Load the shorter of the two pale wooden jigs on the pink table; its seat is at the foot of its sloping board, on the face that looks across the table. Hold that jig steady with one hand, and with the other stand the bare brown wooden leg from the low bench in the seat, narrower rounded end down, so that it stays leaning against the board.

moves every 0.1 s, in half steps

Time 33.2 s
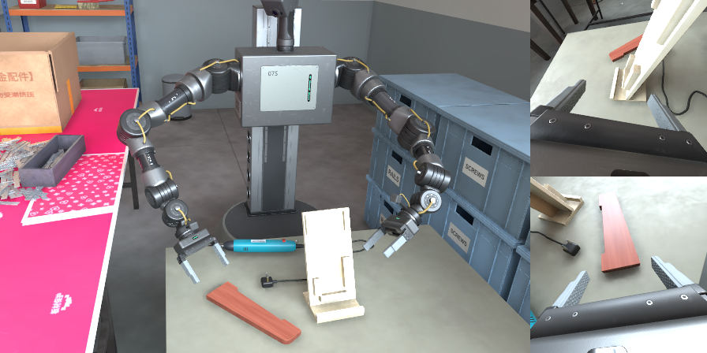C525 R464715534557565449434500425110e396624602 L582688529427552456476541588110e630631621

hold
hold
R511522491
R520542483499498498500
R527554479
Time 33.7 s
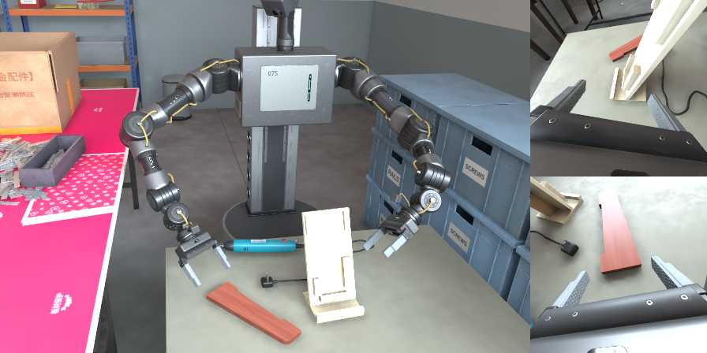C525 R466718532558564450434500425110e399627601 L582688529427552456476541588110e630631621

R522550479
R520540483e543530485
R516530488
R509518495
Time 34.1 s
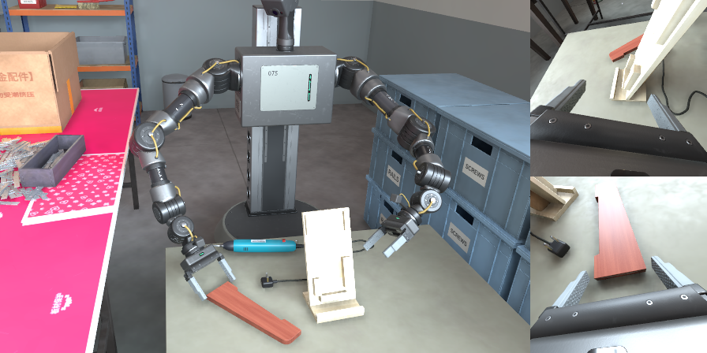C525 R470727528558564450435500424110e407634598 L582688529427552456476541588110e630630621

hold
hold
hold
hold
R502500499500500500460
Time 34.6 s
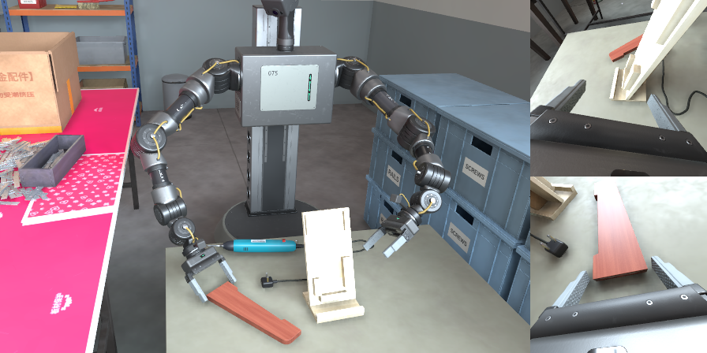C525 R470727528558564450434500425110e407635598 L582689529427552456476541588110e630631621

R502500499500500500460
R502500499500500500460
R500500500500500500460
R500500500500500500490
R500500500500500500490
R500500500500500500490
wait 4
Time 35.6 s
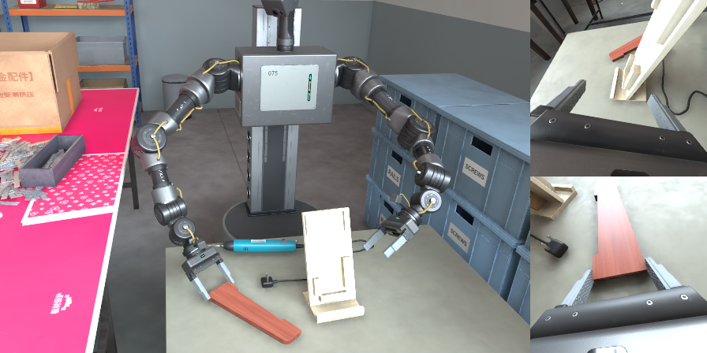C525 R470727528558564449434500425090e408635598 L582688529427552456476541588110e630631621

R499476498
R501448497
R504414495498500497500
R509398495497500495500
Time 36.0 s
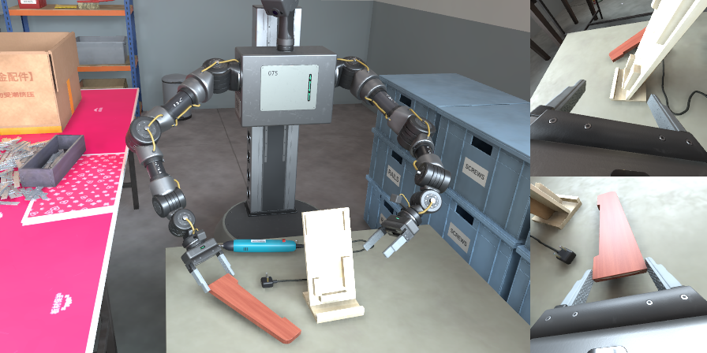C525 R470719528558564449434500425090e404629598 L582689529427552456476541588110e630630621

R513384490496500493500
R518376484493498493500
R522376482493498493500e473440502
R526380477493500493500e481440500
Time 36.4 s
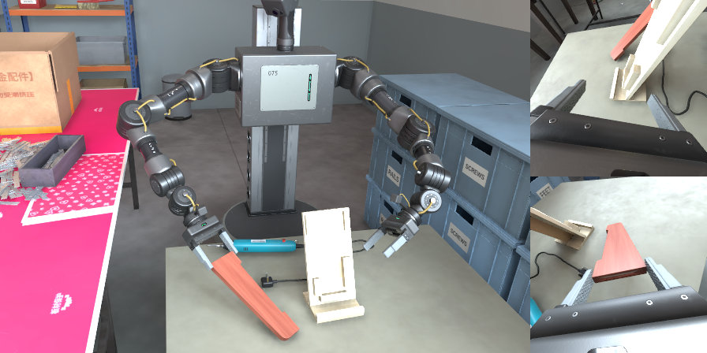C525 R473697526560560448435500424089e397617599 L582689529427552456476541588110e630630621

R531378474495500491500e491442494
R534382472496500493500
R537382468494500494500
R540388466494500494500
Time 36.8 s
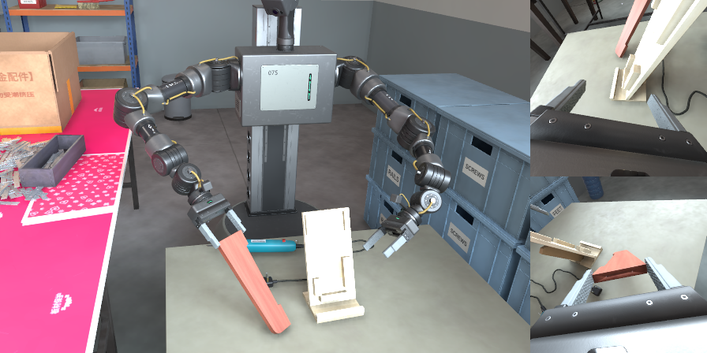C525 R480672519563556446434500425090e396606597 L582689529427552456476541588110e629630621

R544386461494500494500
R547392462
R547398462496500498500e529448475
R543408464
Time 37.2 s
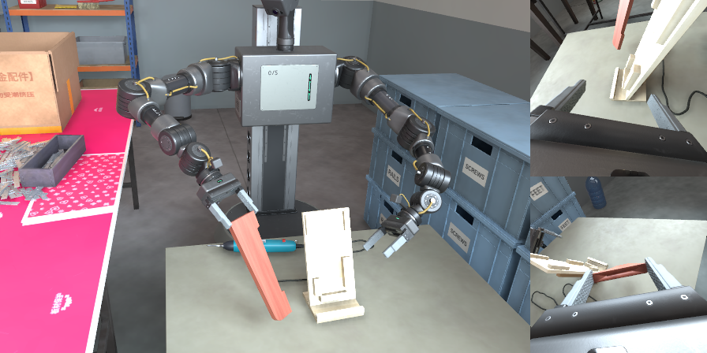C525 R489653512564554445435500424090e401597593 L582689529427552456476541588110e630630621

R538420467
R535430469
R530442472498500497500
R526452477
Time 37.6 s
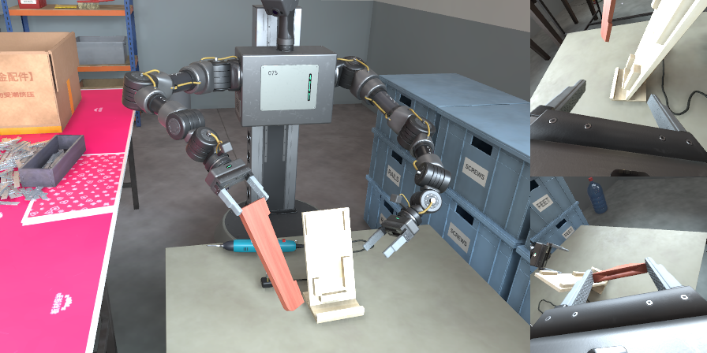C525 R495640506564553445435500424090e407590589 L582689529427552456476541588110e630630621

R516472488
hold
R500496500
hold
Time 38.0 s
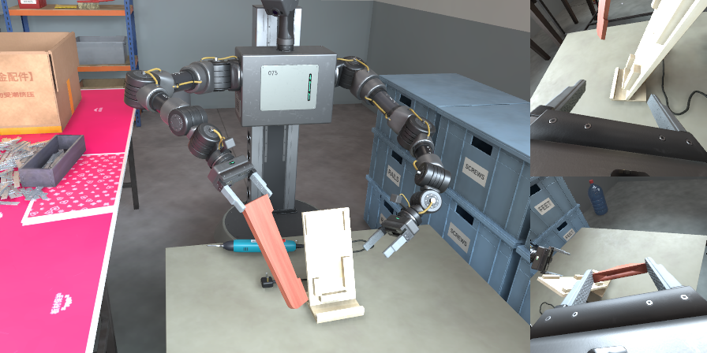C525 R497638505564553445434500424090e409589588 L582689529427552456476541588110e630630621

hold
R526498515504508502500 L492494514500500500460
R553496529507518507500 L482488528500500500460e539506530
R581492544512524512500 L476484541500500500460e552504538
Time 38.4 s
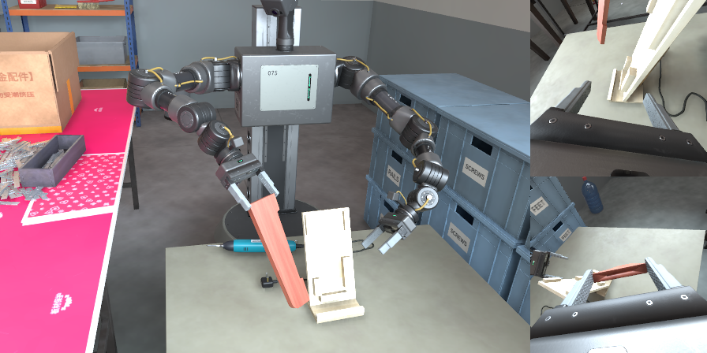C525 R503638508558557442429500430090e412587587 L580687532427553456476541588086e633631623

R593492551515528512500 L476482545500500500460e550500535
R597494555517530513500 L474484542500500500463e539502532
R597496555515532512500 L474486537
R599494554512532509500 L470492528
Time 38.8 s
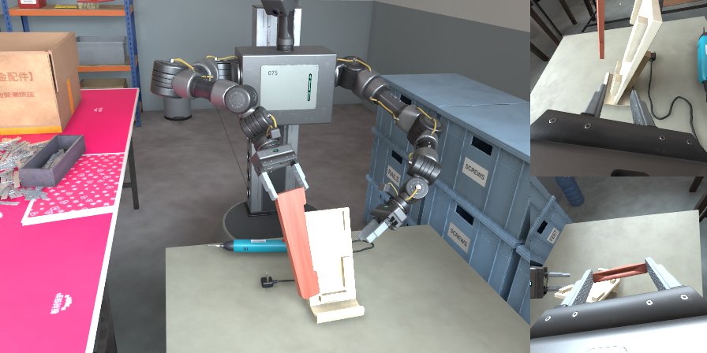C525 R519637517543566439418500443090e431579580 L575685539428553455476541588042e641632630

R597494555509532506500e646458485 L468498520
R593492551507530503500e642464494 L464510506
R583492547501528502500e631472504 L464516494
R575492541499524498500e618482509 L466520486
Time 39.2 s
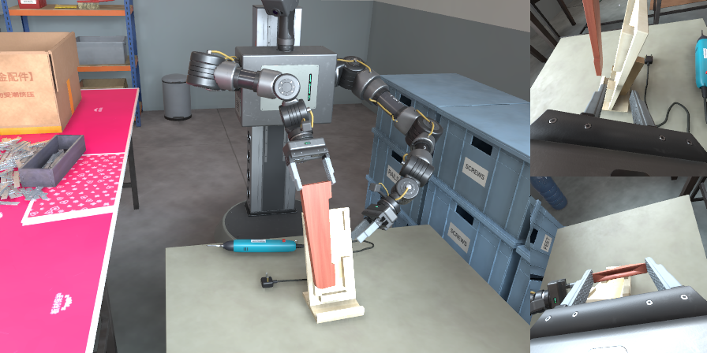C525 R538636528526571434407500463090e458572578 L568686540427552456476541588042e640634630

R565494537497522499500 L469520484
R554496530498518501500 L474518485
R546496528498514501500e583486520 L477514486
R527498516e549486514 L485508491
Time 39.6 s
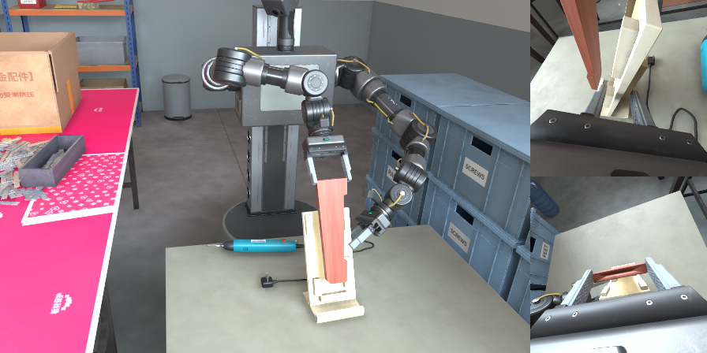C525 R548636533518570431404499474090e476570581 L563690537427552456476541588042e634636626

Re521490508
R498498501 L500500500500500500500
R498498501500500500500
hold
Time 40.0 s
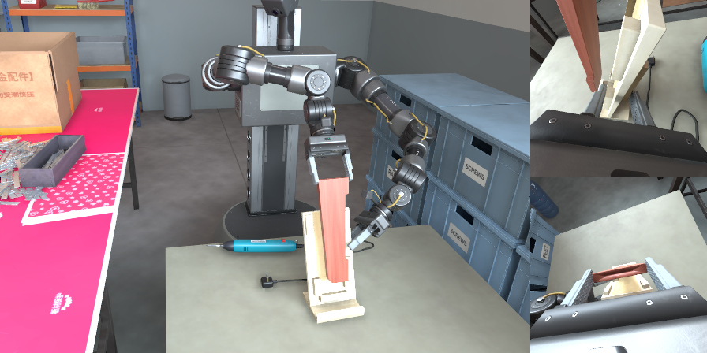C525 R549636534518570431403499474090e479568582 L563690537427552456476541588042e633636626

hold
hold
R500498500
L500500500
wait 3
L500500500500500500467
hold
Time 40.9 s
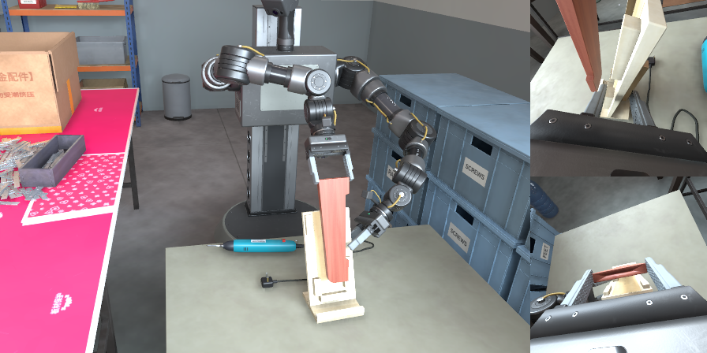C525 R549635534518570431403499474090e479568582 L563690537427552456476541588042e633636626

hold
L500498500
hold
hold
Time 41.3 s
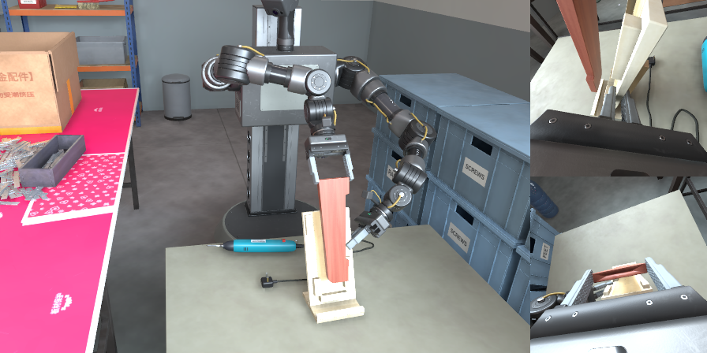C525 R549636534518570431403499474090e479568582 L563690537427552456476541588011e633636626

L500498500500500500497
L500498500500500500497
L500498500500500500504
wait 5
R494508518496500500500
R490520534493500500500e504496502
R486530546493500500500e511488507
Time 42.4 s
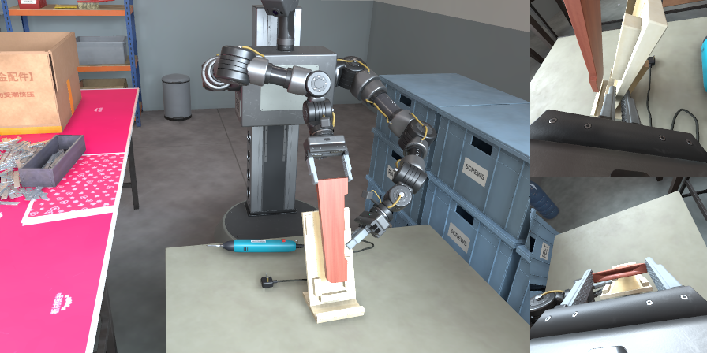C525 R548637536518569430403498474090e479568582 L563690537427552456476541588011e633636626

R486532546494502499500e518484510
R487536541494502499500e523486511
R491538531e523498507
R494538520496500500500e517512501
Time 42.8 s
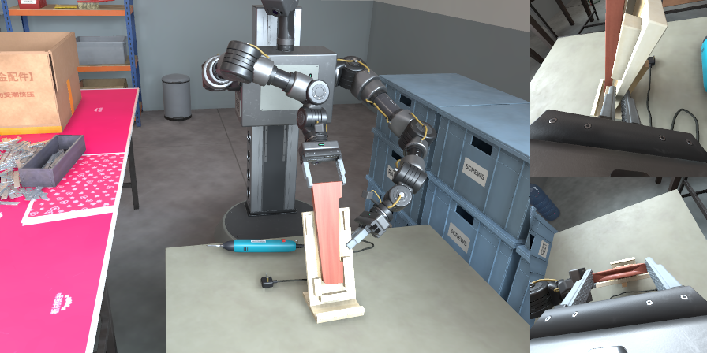C525 R546644544518566427403499475090e483566584 L563690537427552456476541588011e633636626

R496532509496500500500e512520497
R499522503e508516498
R501508502500500500500e503502501
Re497500499
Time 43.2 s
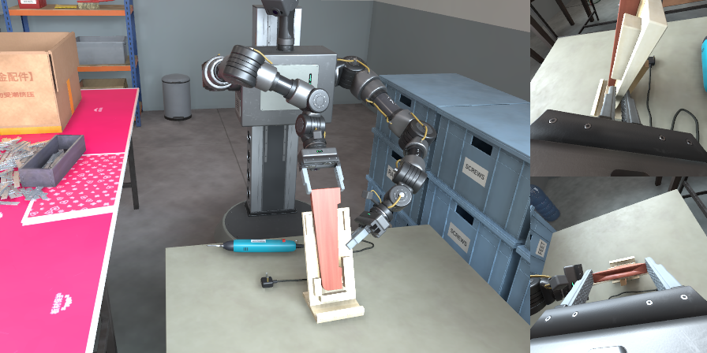C525 R546649545518564426403498475090e485569584 L563690537427552456476541588011e633636626

hold
hold
R500500500
R499504498
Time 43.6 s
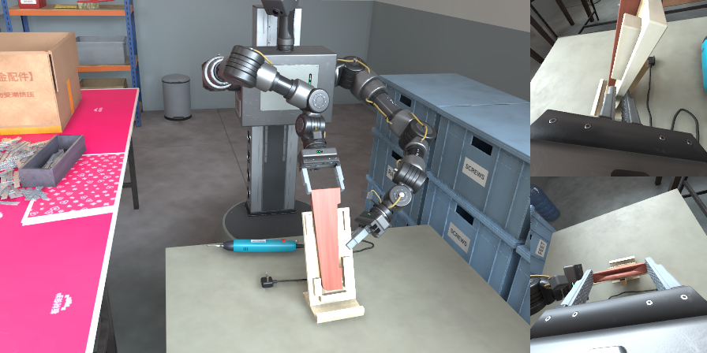C525 R546649545518564426403498475090e485569584 L563690537427552456476541588011e633636626

R501508497
R500510496
R502510496
R500510496
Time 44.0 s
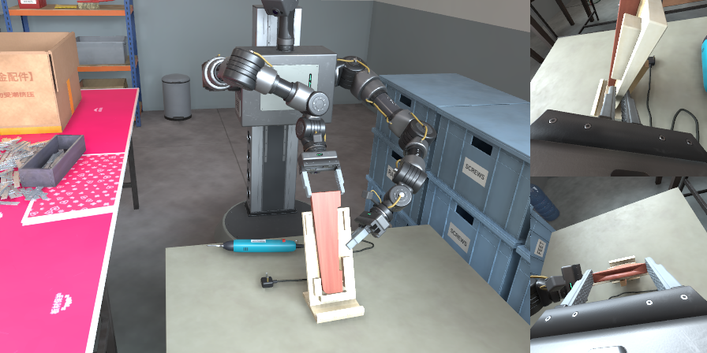C525 R546651544518565426403498475090e484571583 L563690537427552456476541588011e633636626

R501510497
R498498501
hold
hold
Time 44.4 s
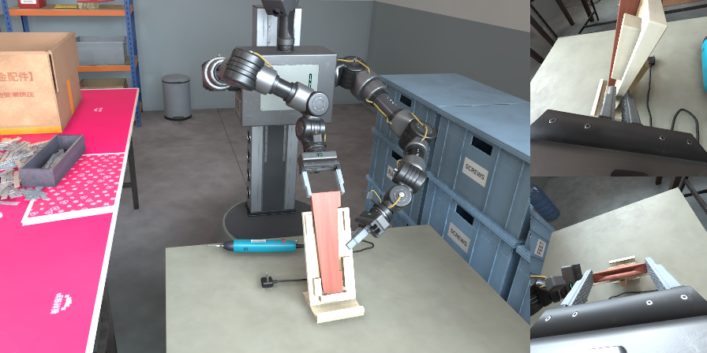C525 R546651544518565426403498475090e484571583 L563690537427552456476541588011e633636626

hold
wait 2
R501500502500500500520
hold
hold
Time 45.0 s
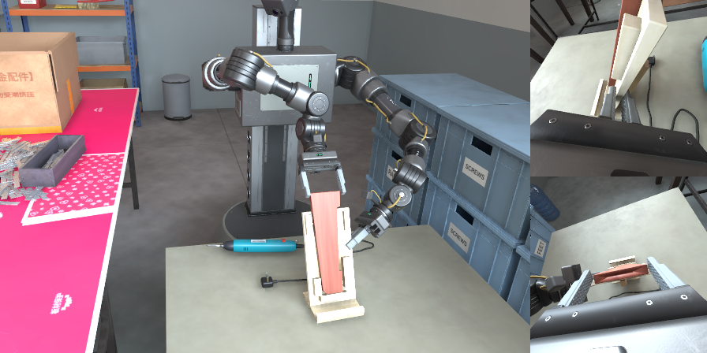C525 R546651544518564426403499475104e484571583 L563690537427552456476541588011e633636626

hold
hold
hold
R493484519
R486468534501500497500e501460513
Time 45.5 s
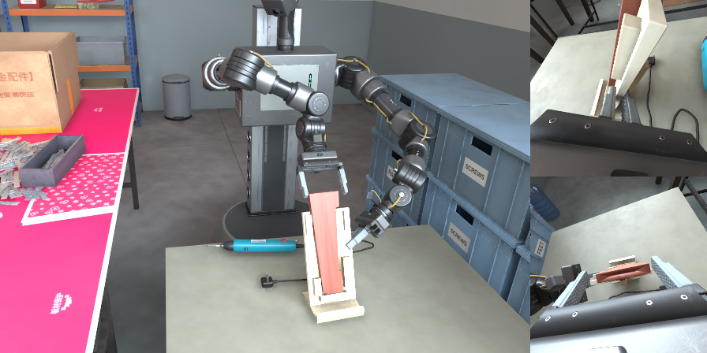C525 R546651544518565426403498475110e484571583 L563690537427552456476541588011e633636626

R480462548502502492500e495450515
R476472545503504486500
R473492536508508479500
R471508522508510471500
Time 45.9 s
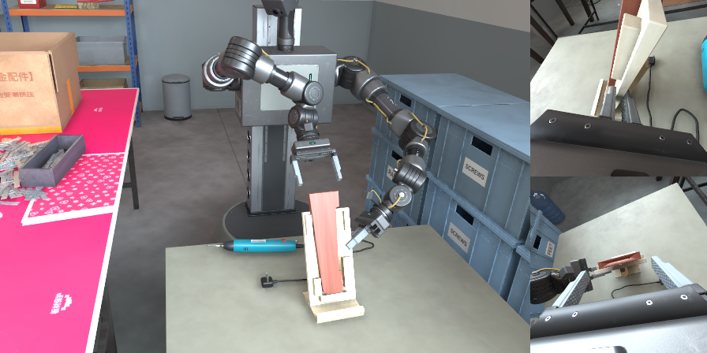C525 R541645553522564427403507477110e482564585 L563690537427552456476541588011e633636625

R470520512510512466500
R469526510512512462500
R468526508511512460500
R466526509511512460500
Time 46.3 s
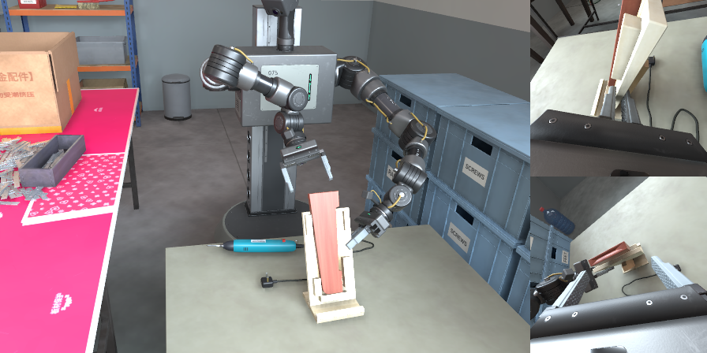C525 R535650555532563429406532486110e469570580 L563690537427552456476541588011e633636626

R466526509511512460500
R468526508511512460500
R468526508511512460500
R469526510511512460500e389576496
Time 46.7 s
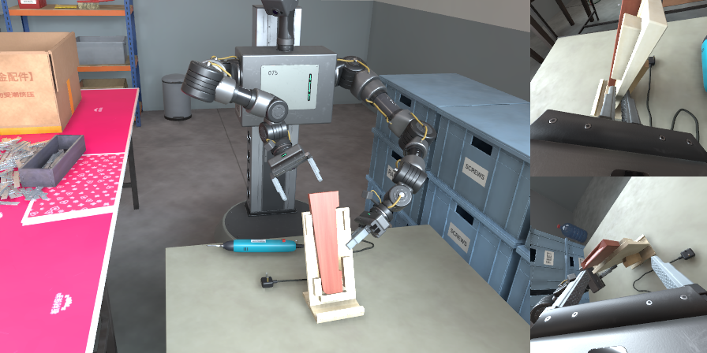C525 R530654557541559430415553495110e453581577 L563690537427552456476541588011e633636626

R469526510511512460500e377590506
R472524508511512460500e367608516
R475526509511512460500e363632533
R477522505511512460500e377636548
